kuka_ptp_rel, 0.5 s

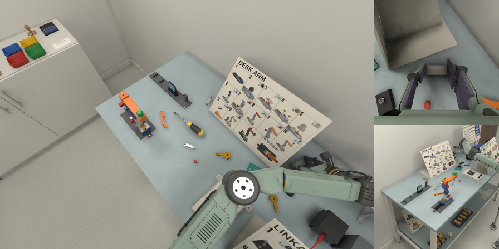R joints 19 103 100 63 109 101 -110, 766 -420 30, 52 32 -79, 53 -85 0, 47. Torso joints 591. Base. Camera 406 -60 795, 47 19 -86, 29 -96 -5

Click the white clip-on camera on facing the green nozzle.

PTP_REL {A1 0.17, A2 1.37, A3 -0.85, A4 -0.24, A5 -0.85, A6 1.10, A7 0.98}
GRIP(37.7)
